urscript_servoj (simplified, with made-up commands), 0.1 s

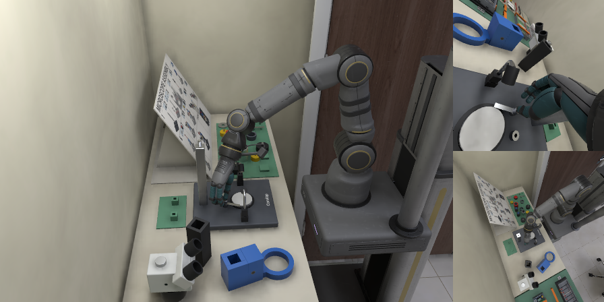R joints 6 4 7 120 47 40 -84, 446 99 876, 1 2 -100, 62 78 2, 15, tips 13 26 104, 20 53 106, 5 53 105. Torso joints 428. Base. Camera 468 915 1597, -4 -82 -57, -100 6 -2
servoj([0.1006, 0.0691, 0.1206, 2.0976, 0.8260, 0.6915, -1.4591])
rq_move(208)
set_thumb([0.013, 0.026, 0.104])
set_index([0.020, 0.053, 0.106])
set_middle([0.005, 0.053, 0.105])
set_torso([0.428])
set_base([0.000, 0.000, 0.0000])

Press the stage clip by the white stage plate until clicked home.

servoj([0.1000, 0.0694, 0.1208, 2.0951, 0.8245, 0.6934, -1.4556])
rq_move(207)
set_thumb([0.013, 0.026, 0.105])
